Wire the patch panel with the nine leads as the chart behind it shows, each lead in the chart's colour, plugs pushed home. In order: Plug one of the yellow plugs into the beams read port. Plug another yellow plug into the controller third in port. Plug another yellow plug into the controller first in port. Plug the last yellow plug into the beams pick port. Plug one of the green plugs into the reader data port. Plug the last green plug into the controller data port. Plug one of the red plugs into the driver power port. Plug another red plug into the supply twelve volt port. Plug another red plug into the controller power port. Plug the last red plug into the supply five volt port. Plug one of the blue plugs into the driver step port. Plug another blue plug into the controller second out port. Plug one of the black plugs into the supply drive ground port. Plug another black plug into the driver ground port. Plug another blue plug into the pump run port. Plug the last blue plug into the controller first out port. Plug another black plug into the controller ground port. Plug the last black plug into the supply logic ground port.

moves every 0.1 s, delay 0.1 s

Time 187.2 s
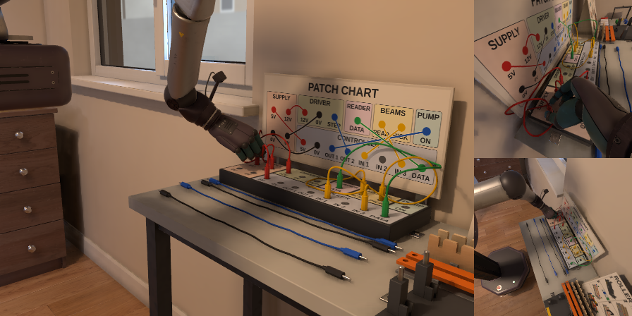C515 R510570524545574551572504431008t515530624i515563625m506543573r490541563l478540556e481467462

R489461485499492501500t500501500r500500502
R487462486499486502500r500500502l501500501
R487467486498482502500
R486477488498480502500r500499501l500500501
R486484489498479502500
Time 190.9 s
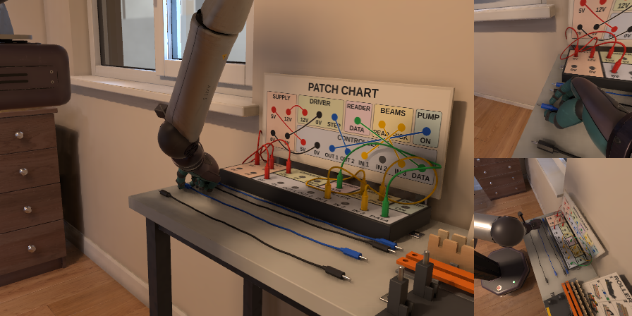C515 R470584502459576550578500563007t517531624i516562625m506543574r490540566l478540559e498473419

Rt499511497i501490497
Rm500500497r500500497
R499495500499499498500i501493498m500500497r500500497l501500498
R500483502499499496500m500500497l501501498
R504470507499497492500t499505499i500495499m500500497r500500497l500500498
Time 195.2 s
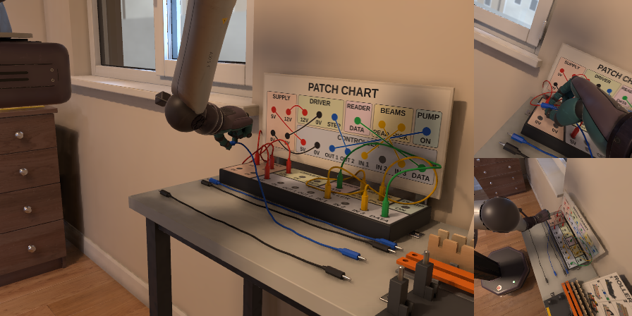C515 R496560508517580558559445559001t517536624i516558625m507545564r490542558l478541552e495459423

R513479492494507480500t500509497i501492497m500500499r500501499l500501499
R514480492493508481500t501510497i501491497
R516481492491508481500t501508497i501492497
R518482492490509482500t500507498i501493498
R520482491489509483500t500506498i501494498
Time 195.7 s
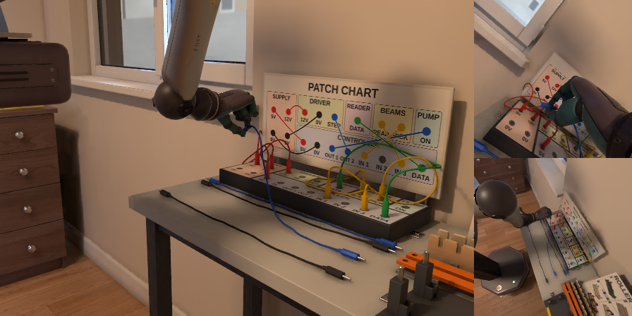C515 R505550504550575543546435560001t517536624i516558625m507545563r490543556l478542551e491450431

R522484491488510484500t500504499i500496499m500500501r500499501l501499501
R524485491487510485500m500499502l501499502
R526487491485509487500m500499503r500499502
R528489491483509489500e489485509
R530492490482508490500
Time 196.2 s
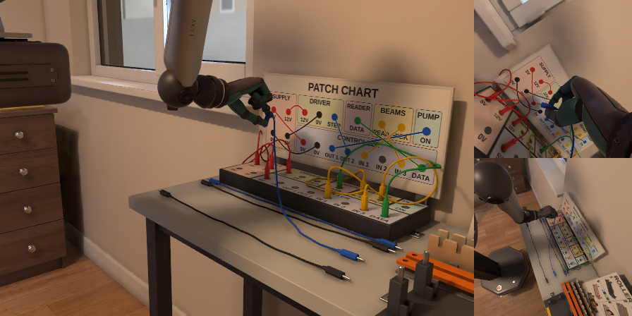C515 R516544499569569522541438567001t517535624i516559625m507544565r490542558l479541553e487444436

R530496491481508493500
R531498491480507495500
R529503493479505498500
R528506493478503499500t501506498i501494498
R526511494478501502500t501507498i501493498m500500499r500500499
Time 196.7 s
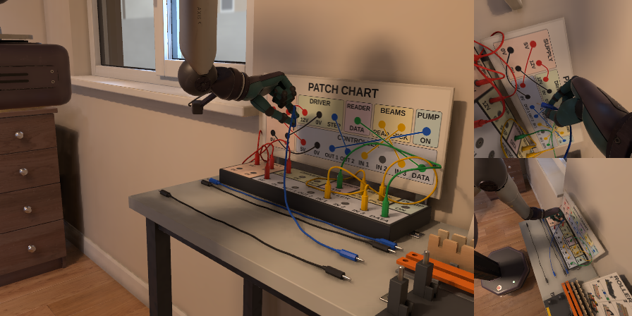C515 R530544495576565494543456579001t517535624i516559625m507544566r490542559l479541553e483439441

R524516494478500503500t500509497i501492497m500501498l500500499
R522522496479498505500t500509497i501491497r500501498
R520528497480497506500t501511497i502490497m500501498l500501499e500512513
R516535497482496507500l500501499e504519513
R512540498485496506500e506525513
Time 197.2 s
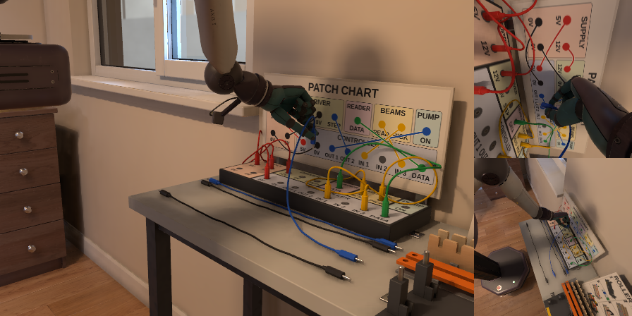C515 R540553493572564474543487589000t517536624i516558625m507545564r490543557l478542552e480439446

R507538499490497504500t500510497r499500499e507527512
R503531499
R501518499498500501500
R500508499500500501500t500506498i500493498
R499502499t500503499i500496499m500500501r500500501
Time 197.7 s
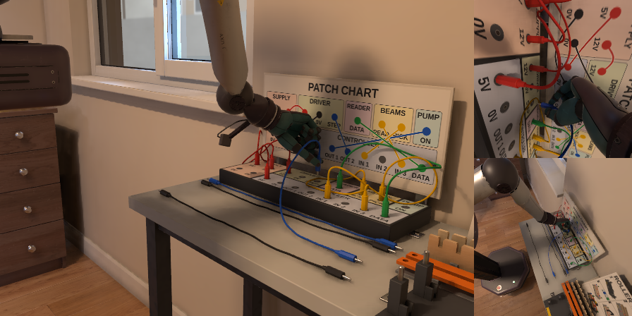C515 R543567492570564468541500591000t517536624i516559625m507545563r489543556l478542551e483450451

Rm500499502l501499501
Rr500499502l501499502
Rm500499502r500499502
hold
R499501499
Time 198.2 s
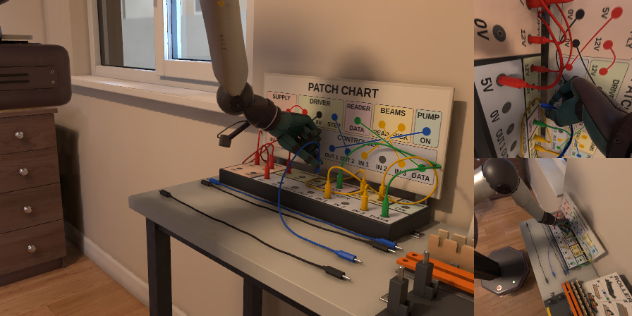C515 R543567492570564469541500591001t517536624i516559625m507544566r490542559l479541553e483450451

R499503498499500500500
R499504498
R500503499
R500503499
R500503499
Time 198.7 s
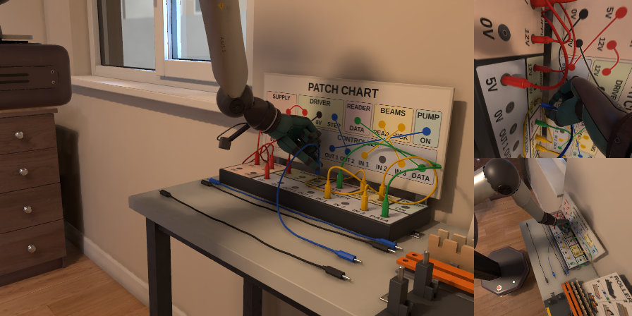C515 R542569492570564468541501591001t517536624i516559625m507544566r490542559l479541553e483451451

R499503499
hold
hold
hold
R499500499t500506499i501493498m500500501r500500501l500499501
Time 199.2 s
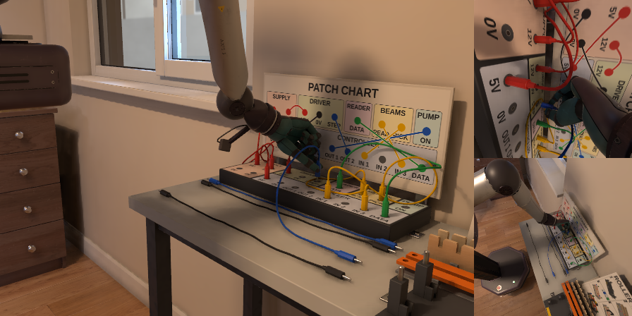C515 R542570492570564468541501591001t517536624i516559625m507544566r490542559l479541553e483452452

R499501498t501511497i502488496
R499504498t501515495i502485494m500501499r500501499l500500499
R498508497m500501498r500501498
R498510497t502518493i503482493m500501497r500501497l501501498
R497511497t503521492i504479492l500501498
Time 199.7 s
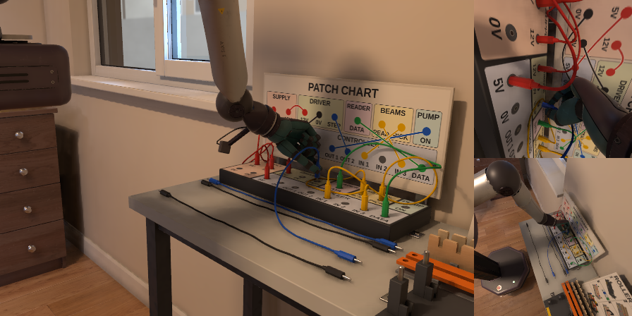C515 R542571491570564468541501591000t516537624i516558625m507545565r490542558l478541553e483453452

R498510497t503524490i504476489
R498511497t504526488i505472486
Rt505529486i505469483
Rt507531484i505466481
R498505496
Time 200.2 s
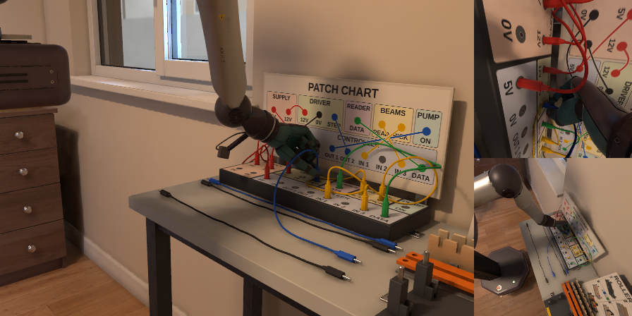C515 R542574492570564469541500591000t514538624i516558625m507545563r490543556l478542551e484456452

R498504496t508531484i507467482
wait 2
R500501498t504516494i503482493
R501497500t499500500i500499500
R500495501t500498500i500502500
R499492501t500496500i500504500
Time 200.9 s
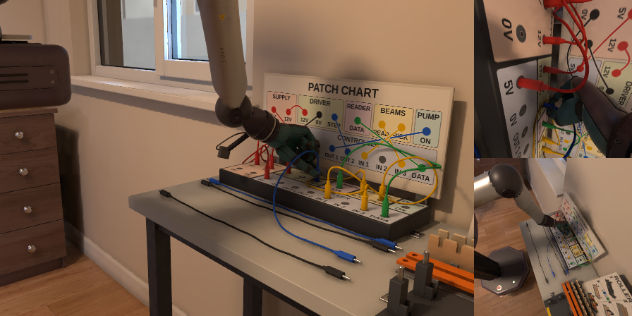C515 R542573492570564468541501591000t514537624i516559626m507545563r490543556l478542551e484455452

R494485503
R489478504500500501500e493479498
R487467501499500505500t500498500i499500500m500500502r500499502l500499501e489466493
R489458495499501509500t501498500m500498504l501499504e485453486
R495455484498501515500t501498500m500497505r500498506l500499503e482447479
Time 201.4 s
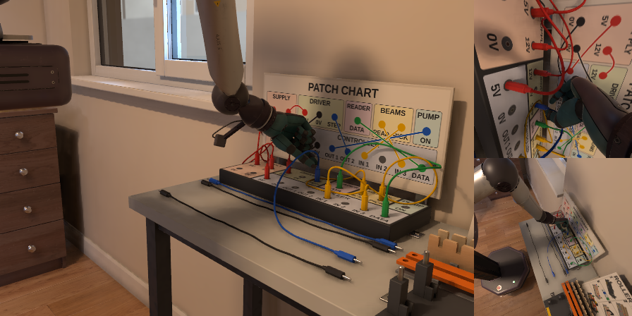C515 R539566493569565468541502591006t514533624i515563626m507545564r490542557l478541551e481448452

R501459472497501519500m499499506r500500504l501499505e479448476
R506465460496502520500m499500505r500499503l500500503e478455478
R508472451496503520500r500500502l500500503
R508479446496503518500m500501503r500500502l500500502
R508485441497504515500m500500502r500500502
